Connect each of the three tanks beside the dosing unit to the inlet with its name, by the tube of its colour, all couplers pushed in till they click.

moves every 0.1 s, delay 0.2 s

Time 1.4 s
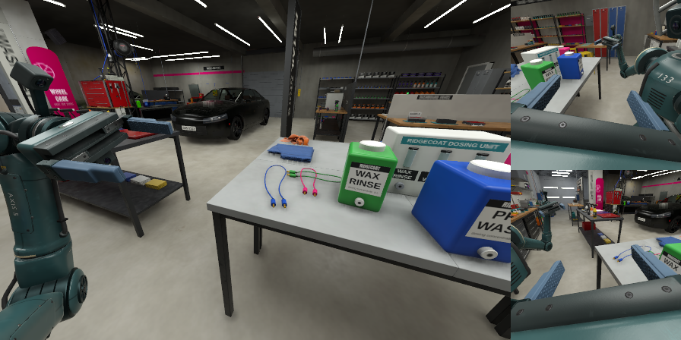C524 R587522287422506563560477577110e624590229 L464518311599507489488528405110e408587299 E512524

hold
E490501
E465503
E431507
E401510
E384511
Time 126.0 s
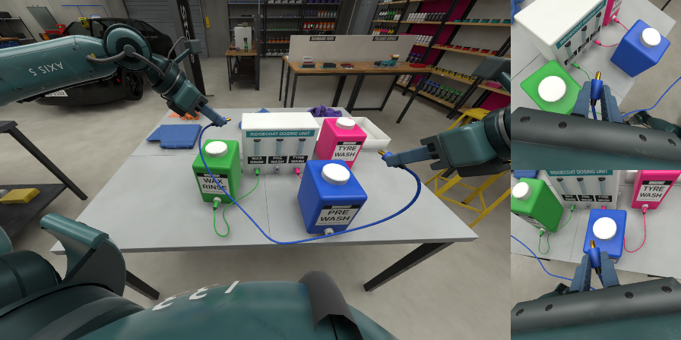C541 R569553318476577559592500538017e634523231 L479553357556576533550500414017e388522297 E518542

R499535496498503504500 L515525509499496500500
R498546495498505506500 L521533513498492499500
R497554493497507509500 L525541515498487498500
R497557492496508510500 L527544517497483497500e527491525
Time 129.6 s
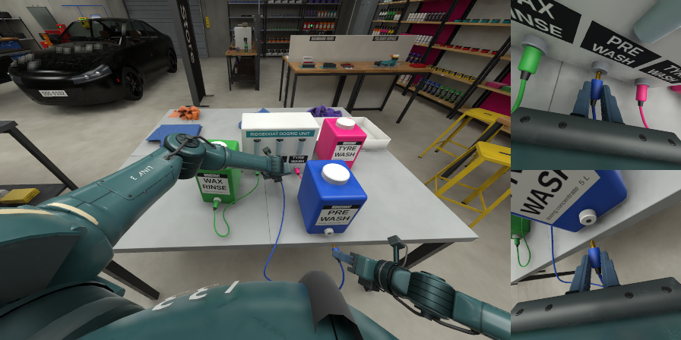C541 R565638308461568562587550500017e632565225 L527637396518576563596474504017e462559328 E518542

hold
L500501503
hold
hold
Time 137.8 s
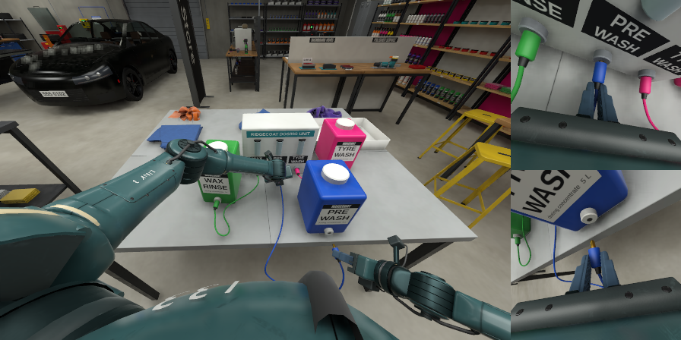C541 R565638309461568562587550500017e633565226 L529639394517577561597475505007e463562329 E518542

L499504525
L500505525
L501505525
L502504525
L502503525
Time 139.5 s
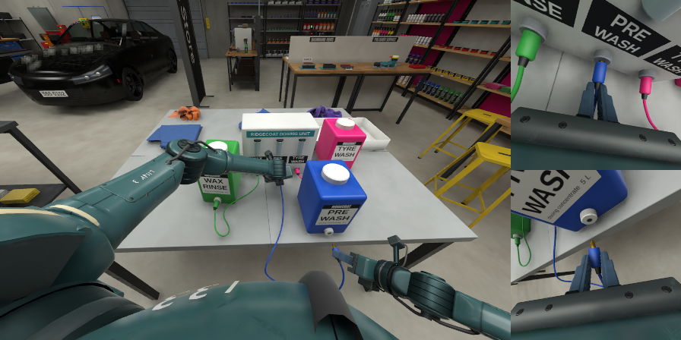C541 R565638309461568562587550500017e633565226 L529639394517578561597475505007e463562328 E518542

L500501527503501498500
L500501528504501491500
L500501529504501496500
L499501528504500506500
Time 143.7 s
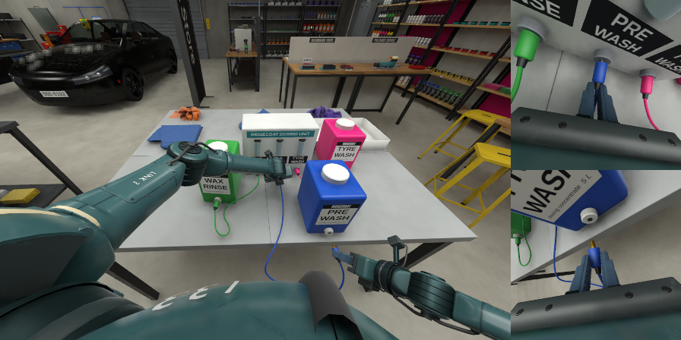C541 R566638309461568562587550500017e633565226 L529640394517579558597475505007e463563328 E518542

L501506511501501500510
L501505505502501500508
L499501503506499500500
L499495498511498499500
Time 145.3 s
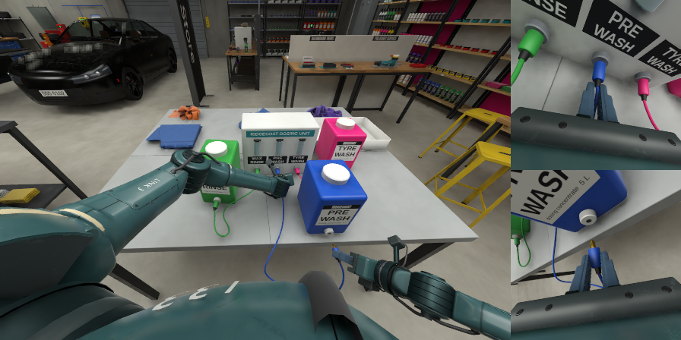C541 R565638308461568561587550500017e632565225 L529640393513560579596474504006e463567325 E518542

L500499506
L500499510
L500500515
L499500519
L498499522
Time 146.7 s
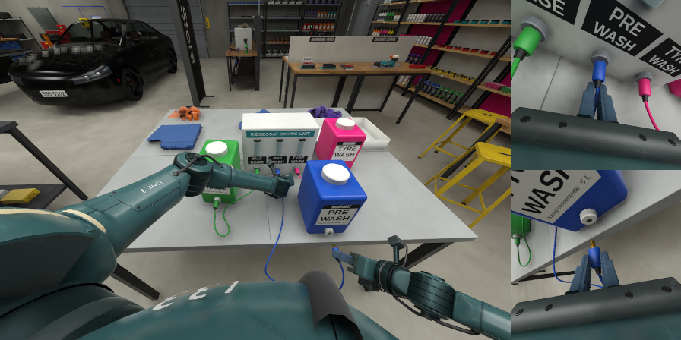C541 R565638308461568562587550500017e632565225 L529642395513560579596474504015e465569324 E518542

L499490498495502502500
L496485502493502503500
L496485502491502503500
L496486502493501503500
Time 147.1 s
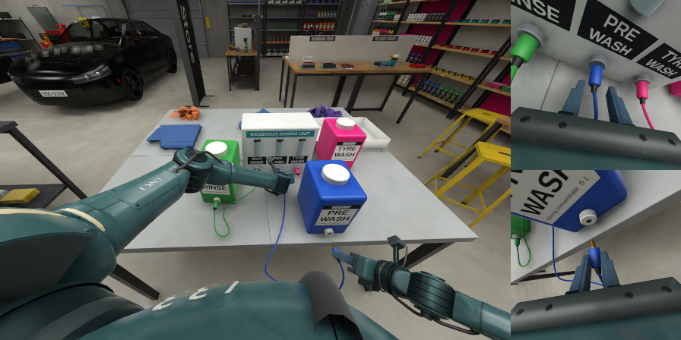C541 R565638308461568562587550500017e632565225 L529638395513564575597476503036e464565326 E518542

L498490501496501502500
L499496500498501501500
hold
hold
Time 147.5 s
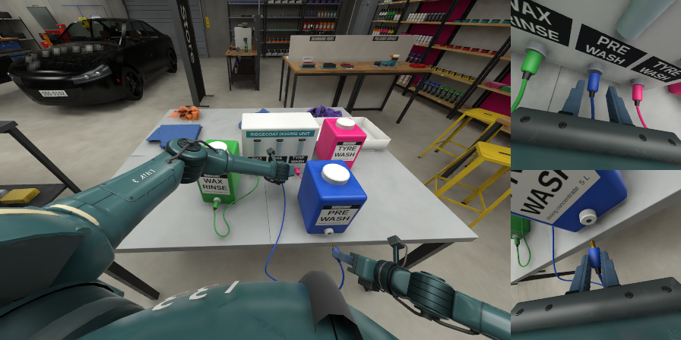C541 R565638308461568562587550500017e632565225 L528634395512570570598479503036e462561327 E518542

hold
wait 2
L499500500
hold
hold
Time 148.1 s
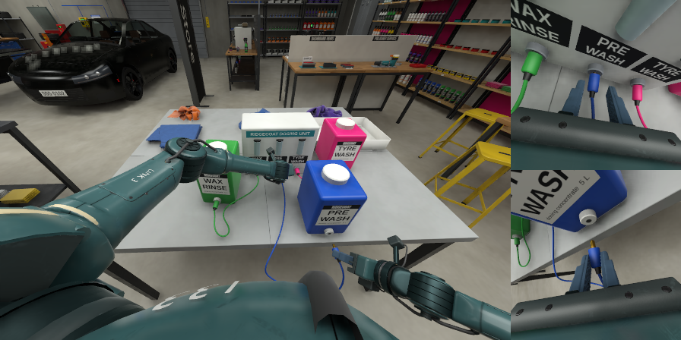C541 R565638308461568561587550500017e632565225 L528634395512570570598479503036e462561327 E518542

L500500500
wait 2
R498500500 L498500500
R496500501 L495500500500499500500 B500498498
R494500501500499500500 L492500501 B501496497
R493500502 L490500501500499500500 B502495495
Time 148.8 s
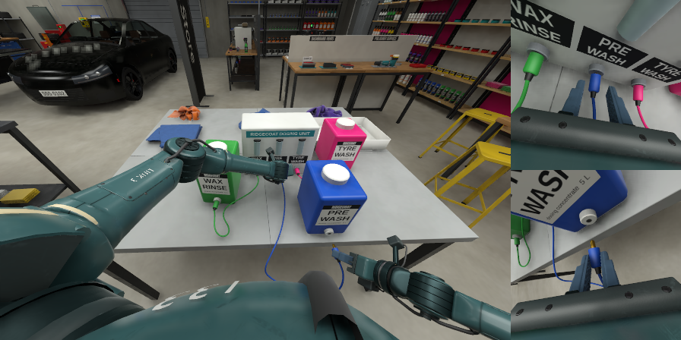C541 R565638308461569561587550500017e632566225 L527634395512570570598479504036e461561328 E518542

R491500503500499500500 L487500501500499500500 B503494494
R488500503500498500500 L483501501500498500500 B503493492
R486500503500498500500 L480500501500498500500e485495503 B503492492
R484500503500498500500 L478500501500498500500e484494503 B504491490
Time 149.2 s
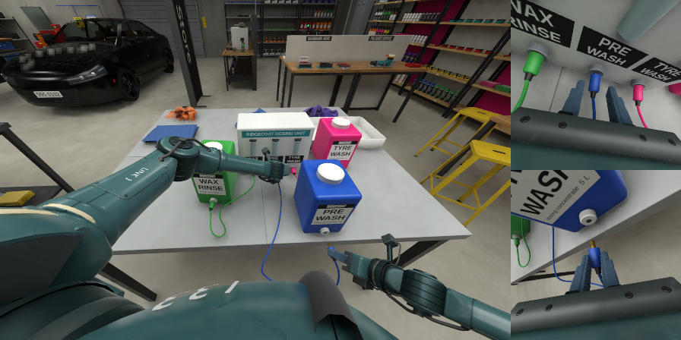C541 R561638309460568561587550501017e631567227 L522634395511570571598479505036e456560328 E518542

R482500503500498500500 L476500501500498500500 B504489489
R481500504500498500500 L474500501500498500500 B504488488
R479500503500497500500 L471500500500497500500 B505487488
R477500503500497500500 L469499500500497500500 B506487486
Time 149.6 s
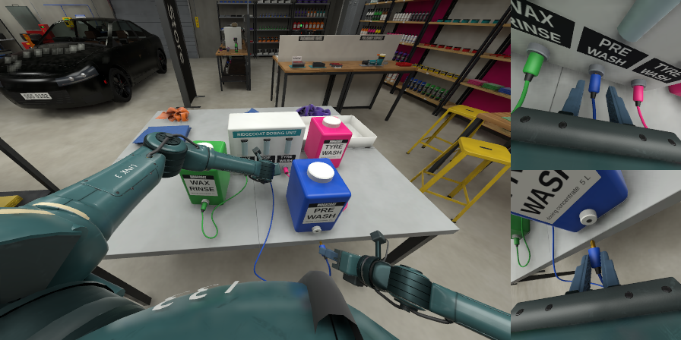C541 R552638311458568559587550504017e628571232 L510634396508570571597479509036e447558329 E518542

R476500504500497500500e492508517 L467501500500497500500 B506486485
R476501504500497500500 L466501500500497500500 B505485485
R475500504500497500500 L465500498500497500500e474493497 B505485485
R474500503500497500500 L464500498500497500500 B506484484
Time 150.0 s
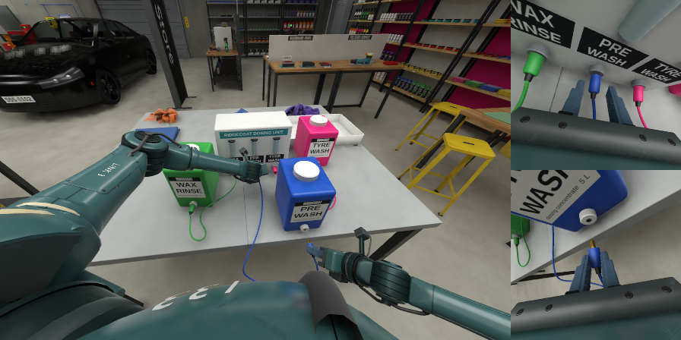C541 R544638312455568558586550508017e626575238 L498634395506570571597479512036e437557328 E518542

R473500503500497500500 L464500498500497500500 B507484484
R473500503500496500500 L463501498499496500500 B507484484
R473500502500496500500e487508518 L464500497500496500500 B506484483
R472500502500497500500e486508518 L463500497500497500500 B506484483
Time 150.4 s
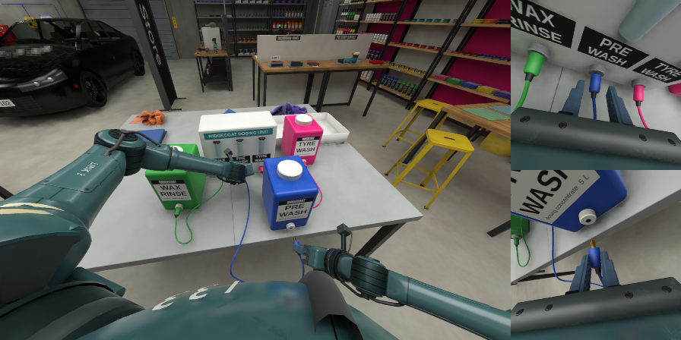C541 R532638313453569555586550512017e620580244 L483634394502570571596479517036e426555326 E518542

R473500502500497500500 L464501496500497501500 B506484484
R474500502500497500500 L464500496500497500500 B506484484
R474500501500497500500 L465501495500497500500e478495490 B506484484
R475500500500497500500 L467500495500497500500 B506485485
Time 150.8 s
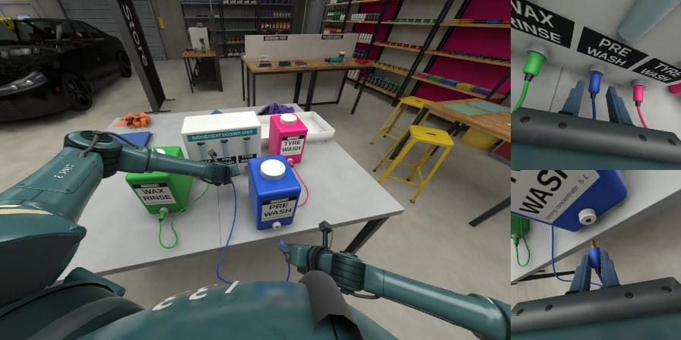C541 R521638314450569553585549516017e614583251 L468634392499570571595479522036e415554321 E518542

R476500500500497500500 L468500496500497500500 B505486486
R477500500500497500500 L469500495500497500500 B505487486
R478499500500497500500e487503513 L471500495500497500500 B505488487
R481500500500497500500e488502512 L474500495500497500500 B505488488
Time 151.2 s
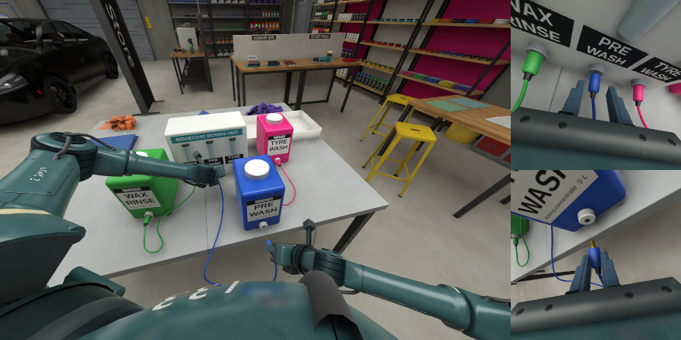C541 R511638314448569551585550520017e608587256 L454634390496570571594479526036e406552317 E518542

R483500501e489503510 L476501496 B504489489
R484500499500498500500 L478500495500498500500 B504490490
R485500499500498500500 L481500496 B503491491
R487500499 L484500497500498500500 B503492492
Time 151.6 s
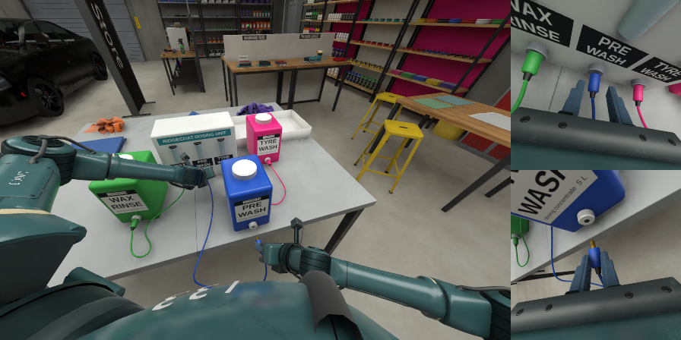C541 R502638314446568549584550523017e602588261 L443634388493570571593479529036e399551312 E518542

R490500499500499500500 L487500497 B503494494
R492500499 L488500497 B502495495
R494500500500499500500 L491501498 B501497496
R496500500 L495500499500499500500 B501498498
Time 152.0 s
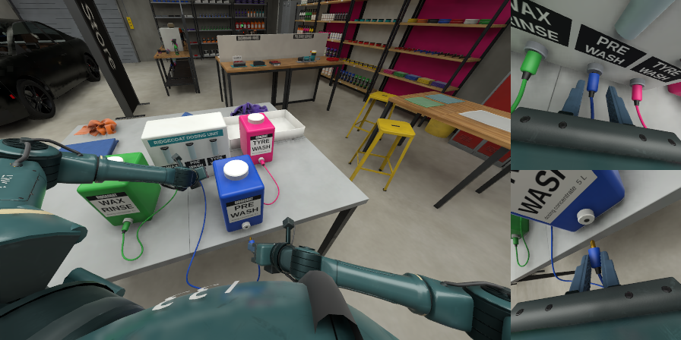C541 R498638313446569548584550524017e599590262 L438634387492570571593479531036e397550309 E518542

hold
hold
hold
hold
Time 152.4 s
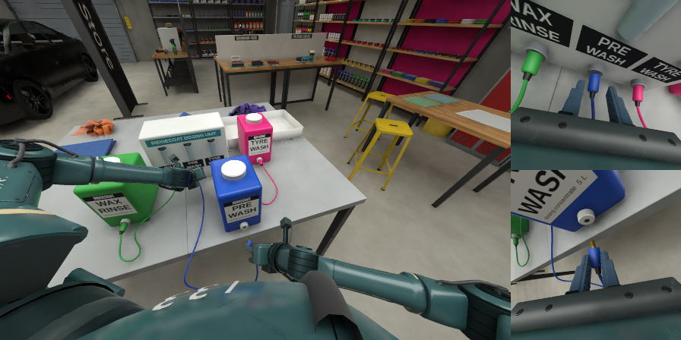C541 R497638313445569548583550524017e599590263 L437634387492570571593479531036e396550309 E518542

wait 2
R500499500e501502501 L500499500e498502499
Re501504502 Le497504498
Re502506503 Le496506497
Re502507504 Le496506497
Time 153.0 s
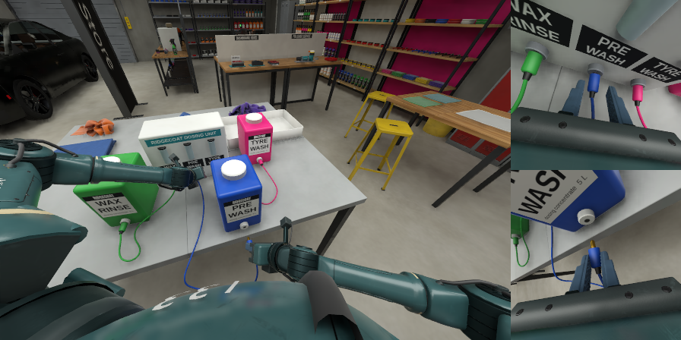C541 R497636313445569548583550524017e599589263 L437632386492570571593479531036e396549308 E518542

Re502508504 Le496507497
Re502508505 Le495509496
Re502509505 Le495510495
Re502511506 Le494511495
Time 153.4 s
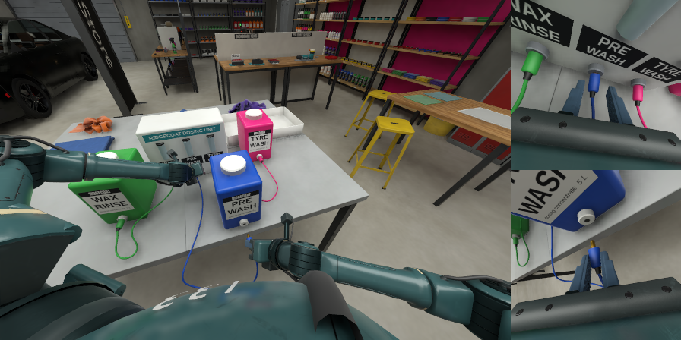C541 R497631313445569548583550524017e600587265 L437627386492570571593479531036e394547307 E518542

Re502511506 L499499500e494512495
Re502511506 Le494514494
Re502511506 Le495514494
Re501512507 Le495515495
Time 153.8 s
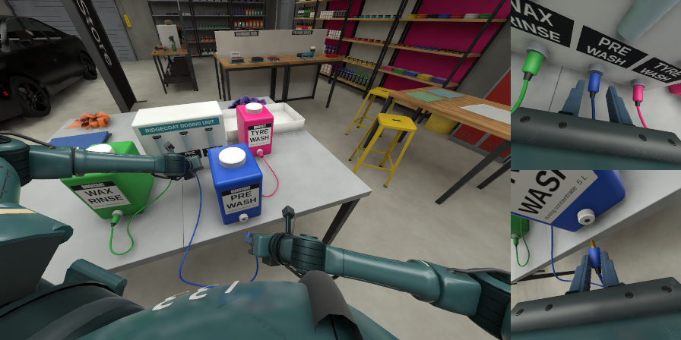C541 R497623313445569548583550524017e601584267 L437619386492570571593479531036e392545305 E518542

Re501512507 Le495515495
R499499500e501512507 Le495516495
Re501511507 Le496516495
Re501510507 Le496516495
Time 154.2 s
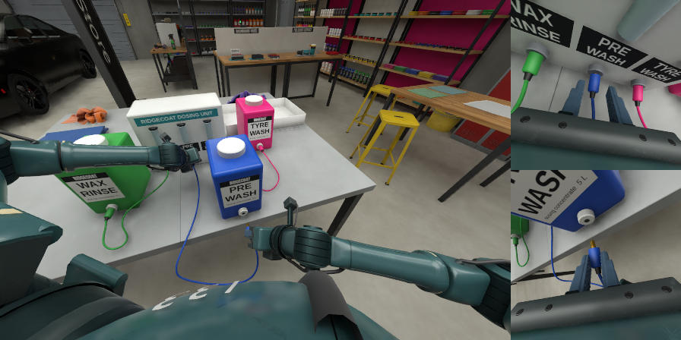C541 R497614313445569548583550524017e601580270 L437610386492570571593479531036e390542302 E518542

Re501510507 Le496516495
Re500510507 Le497516496
R500500501e500510507 Le497516496
Re500510507 Le497517496
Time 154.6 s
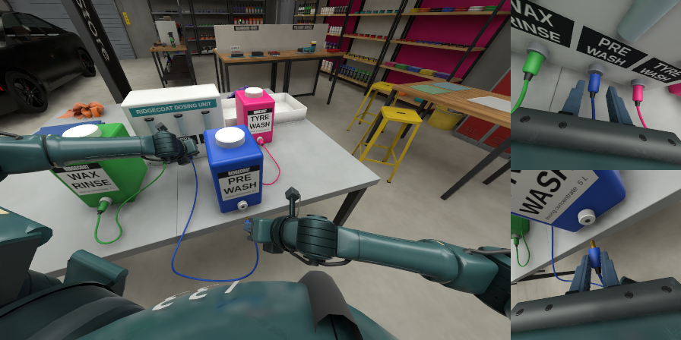C541 R497604313445569548583550524017e602574273 L437600387492570571593479531036e388539300 E518542

R500500500e500510507 Le497518496
Re499510507 L499500500e498517497
Re499509507 Le498517497
Re499508506 Le499515498
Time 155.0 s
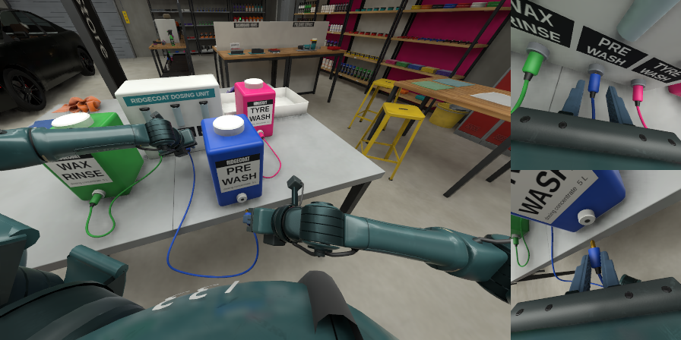C541 R497596313445569548583550524017e602571276 L437592387492570571593479531036e387538299 E518542

Re499506504 Le499512499
R500501500e499505503 Le500509499
Re499504502 L500501499
hold
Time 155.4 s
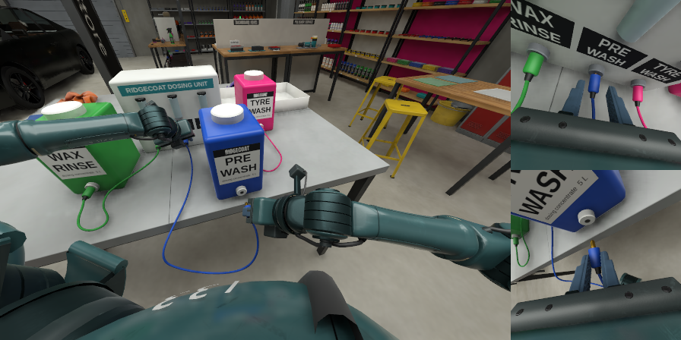C541 R498590313445569548583549524017e601567277 L437586387492570571593479531036e386537298 E518542

Re500502501 Le500504500
R500501500
hold
hold
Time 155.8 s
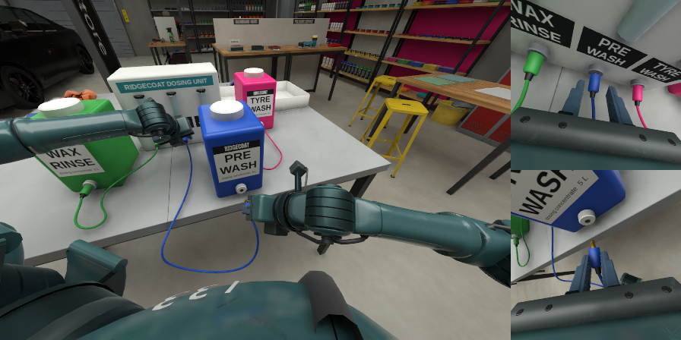C541 R497588313445569548583550524017e601566278 L437584386492570571593479531036e386537297 E518542

hold
hold
L499506504499499500492
L499510507
L499511507499500500500
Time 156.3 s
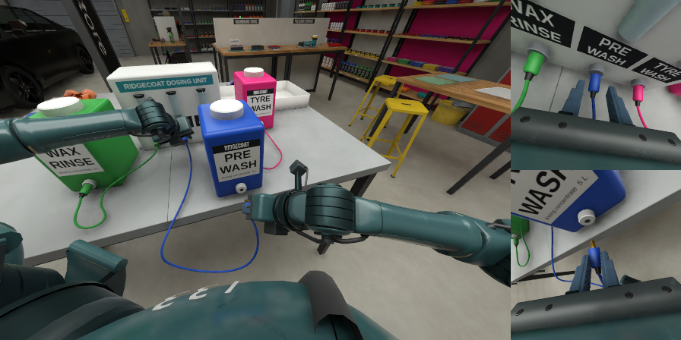C541 R497588313445569548583550524017e601566278 L437584387492570571593479531036e386537298 E518542

L499508505
L499504503
hold
hold
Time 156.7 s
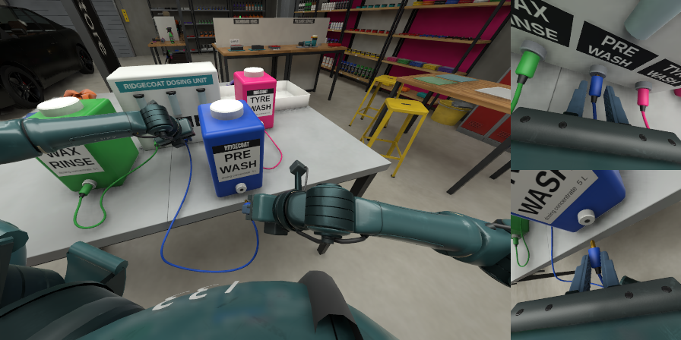C541 R497588313445569548583550524017e601566278 L436588389492571570593479532028e388537300 E518542

L501500500500500500472
hold
L500500500
hold
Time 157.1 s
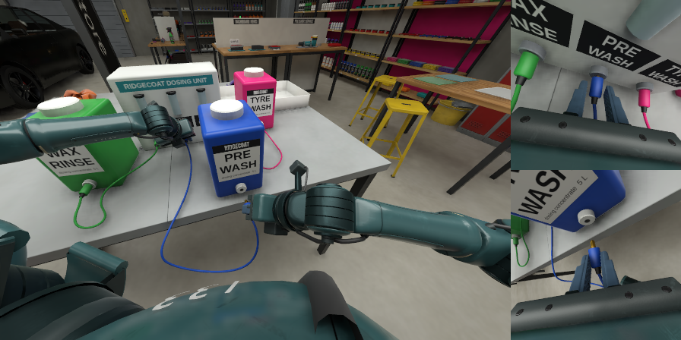C541 R497588313445569548583550524017e601566278 L436588389492571570593479532022e388537300 E518542

L500500501
L500500504
L498500508
L497500511
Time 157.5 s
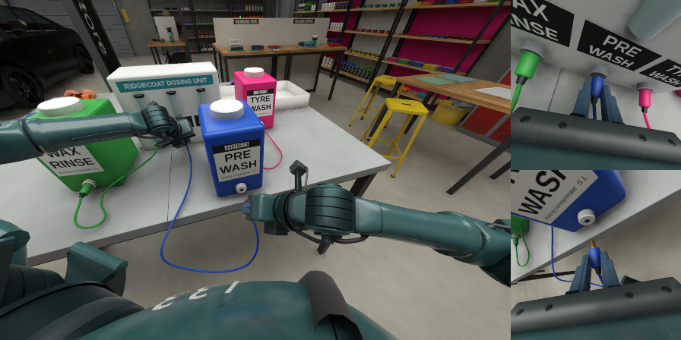C541 R497588313445569548583550524017e601566278 L436588389491571570593480532017e388537300 E518542

L496500515
L495500517
L495500518
L495500516
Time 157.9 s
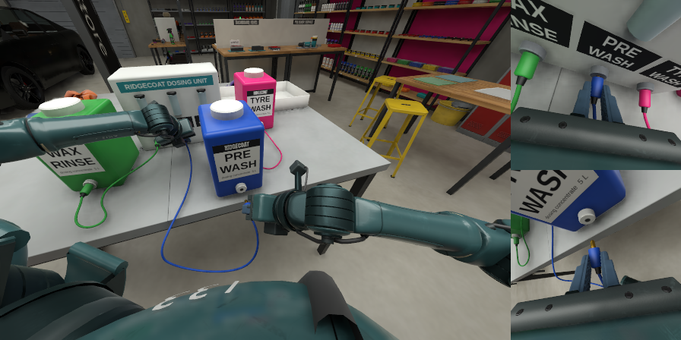C541 R497588314445568548583550525017e601566279 L435588391492572569593480532017e388537301 E518542

hold
hold
hold
L498500510
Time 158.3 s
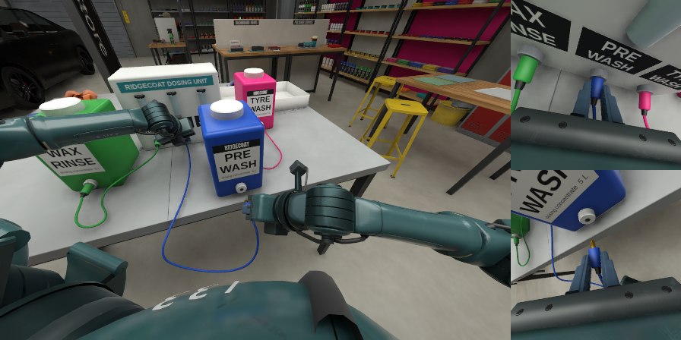C541 R497588314445568548583550525017e601566279 L435588391492573568593480532017e388537302 E518542

L499500505
L501500501
L502500499502500500519
L502500498
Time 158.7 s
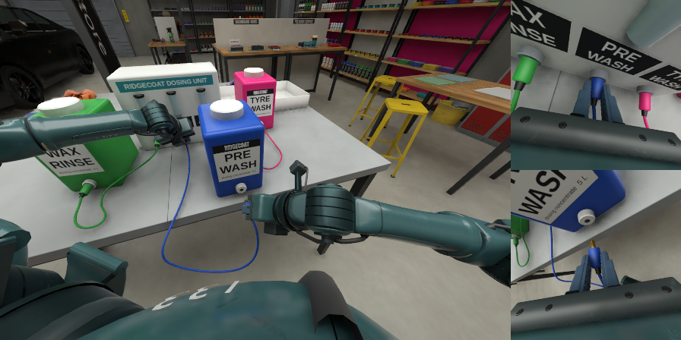C541 R497588313445569548583550524017e601566278 L435588391492571570593480532017e388537300 E518542

hold
hold
hold
hold
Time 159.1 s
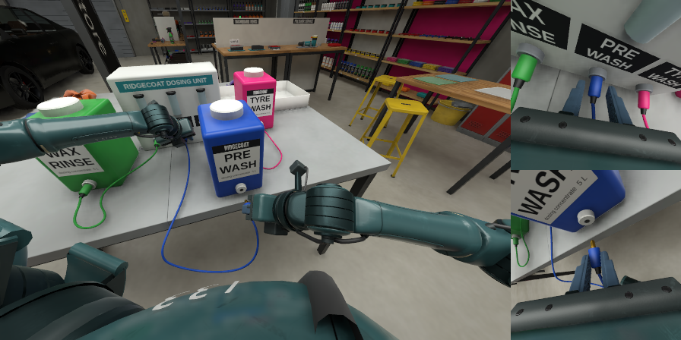C541 R497588313445569548583550524017e601566278 L436588390492571570593479532036e388537300 E518542

L500492497
L499482493
L498468487
L498457484500500500514
L502449483499502501500
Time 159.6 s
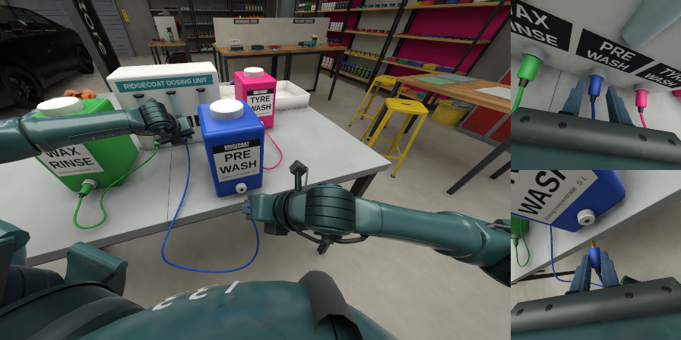C541 R497588313445569548583550524017e601566278 L435583388492571570593479531036e386537297 E518542

L507445484498505501529
L512444486496510502500
L516445488495514504526e505484505
L520446488495516505500e508480508
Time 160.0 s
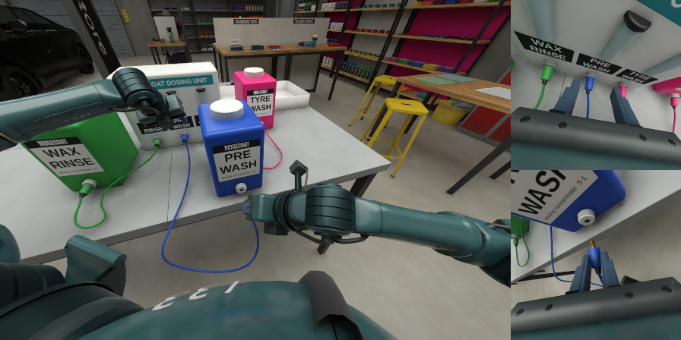C541 R497588313445569548583550524017e601566278 L438559381496572569595482525063e385534295 E518542

L524448486496516505523e511478510
L531455482496516504500
L538464478496516504520
L545478473496516505500
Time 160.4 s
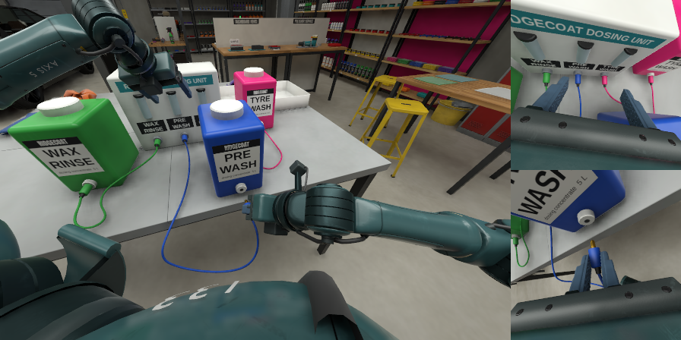C541 R497588313445569548583550524017e601566278 L448537375507576564599489503095e389525299 E518542

L550489470497516506500
L551500470497516506500e519483513
L549506471498515505500e519485512
L542508475498511503500e517488511
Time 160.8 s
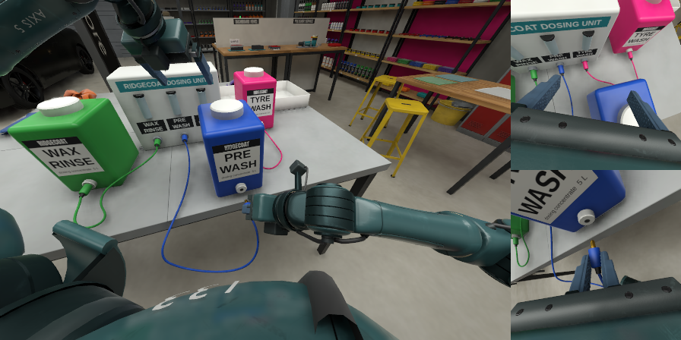C541 R497588313445569548583550524017e601566278 L465531364514580559598496483109e397517305 E518542

L534506480499507502500
L522504487
L514503491
L506502496
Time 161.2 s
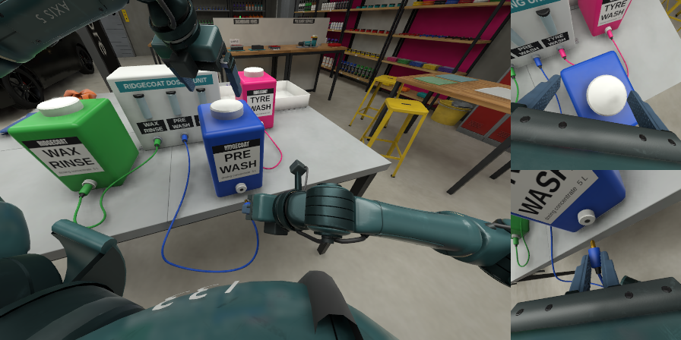C541 R497588313445569548583550524017e601566278 L481534355518582555595500469109e403513309 E518542

hold
L500500500500501500500
hold
hold
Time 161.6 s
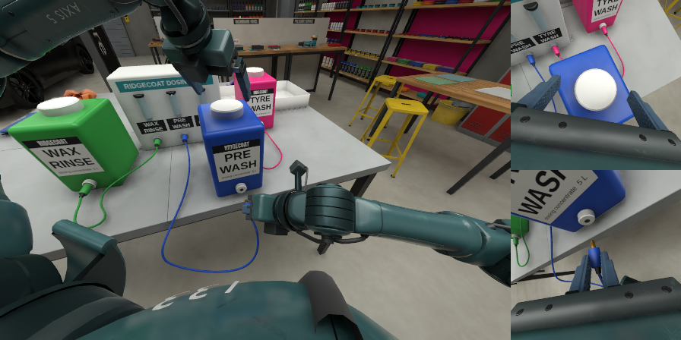C541 R497588313445569548583550524017e601566278 L484534353518582555595500469109e404513310 E518542

hold
hold
L500500501
hold
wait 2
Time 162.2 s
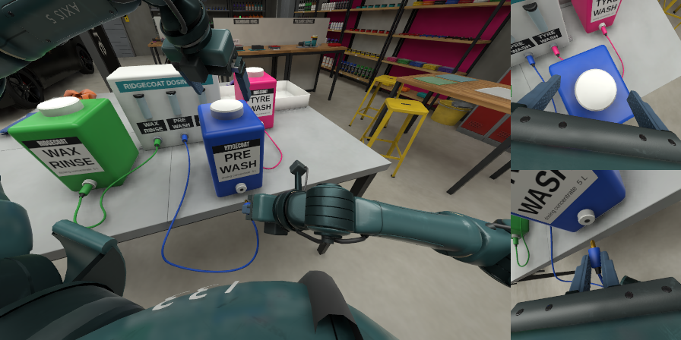C541 R497588313445569548583550524017e601566278 L484534353518582555595500468109e404513310 E518542

L502505503
L504512505
L505517505
L504517503
L502514501
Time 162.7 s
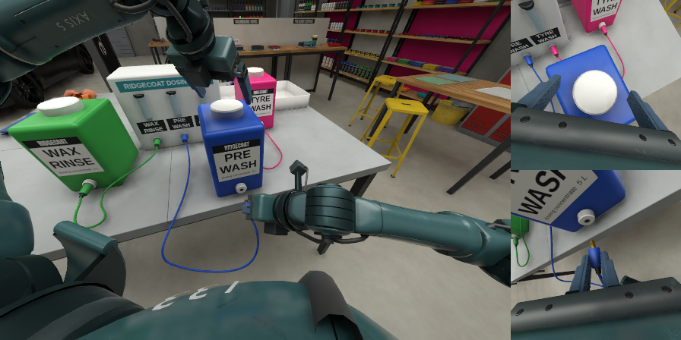C541 R497588313445569548583550524017e601566278 L485538355518582555595500468109e405514311 E518542

L500510501
hold
L500502500499500500500
hold
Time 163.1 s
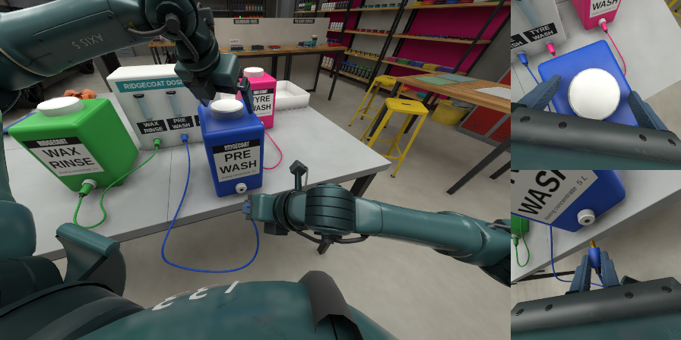C541 R497588313445569548583550524017e601566278 L485542356518582555595500468109e405516311 E518542

L500500500500500500460
L500499500500500500460
L500500500500500500460
L500500500500500500460
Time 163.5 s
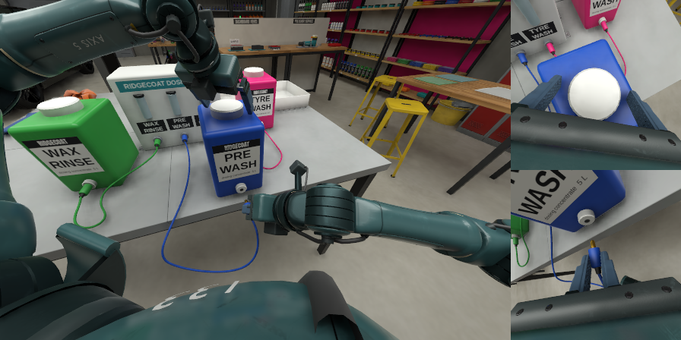C541 R497588313445569548583550524017e601566278 L485543355518582554595500468098e405516312 E518542

L500500500500500500460
L500500500500500500460
L500500499500500500490
L500500499500500500490
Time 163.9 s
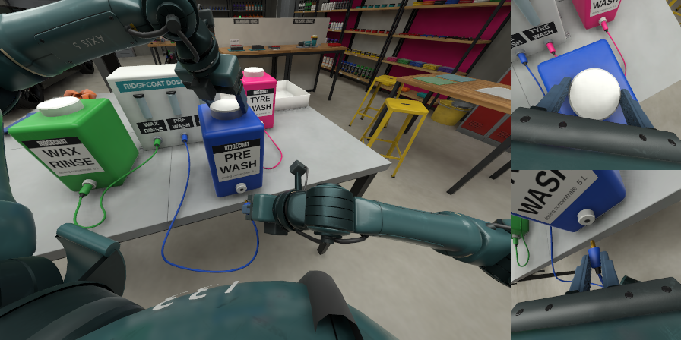C541 R497588313445569548583550524017e601566278 L485543355518582554595500468078e405516311 E518542

L500500499500500500490
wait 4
R498500506
R496500512501499500500
R494499515501498500500
R494499515501498501500
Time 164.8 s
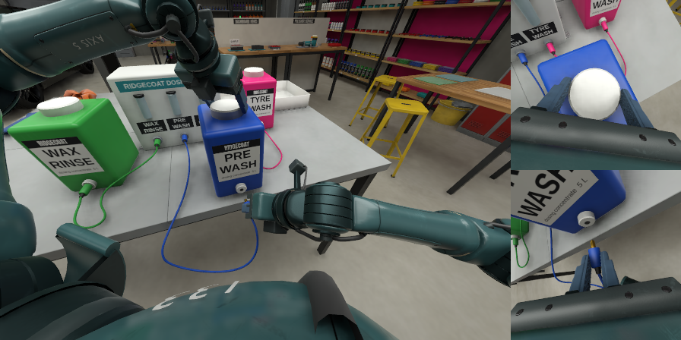C541 R497588316445568548583549525017e600566279 L485543355518582554595500468078e405516311 E518542

R496500513
R497500509
R498500507
R498499506
